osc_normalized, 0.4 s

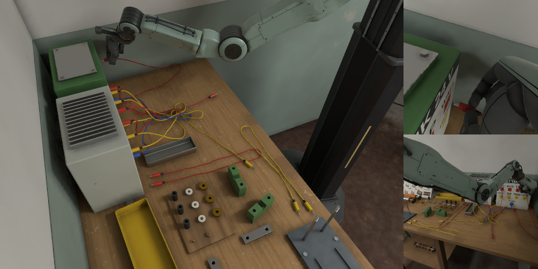R 860 -228 162, 37 7 -93, 18 -98 0, 0, tips 22 43 128, 24 68 131, 8 54 75, -14 52 67. Base. Camera 647 813 827, -10 -66 -74, -99 15 -1

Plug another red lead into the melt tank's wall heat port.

[0.019, 0.005, -0.013, -0.017, 0.069, 0.038, 1.00, 0.000, 0.000, 0.000, 0.000, 0.000, 0.000, 0.000, 0.000, 0.000, 0.000, 0.000, 0.000, 0.000, 0.000, 0.000]
